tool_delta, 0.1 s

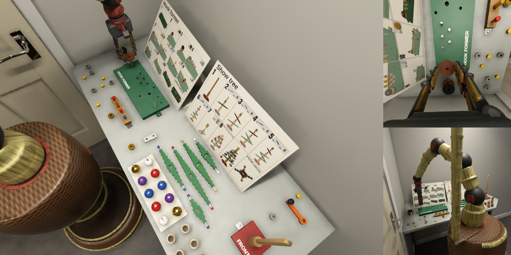R -291 761 782, -1 100 0, -84 -1 -55, 45. Base. Camera 877, 1 89 46, 100 -1 0

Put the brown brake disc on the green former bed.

R502498504500500500491 B500500500
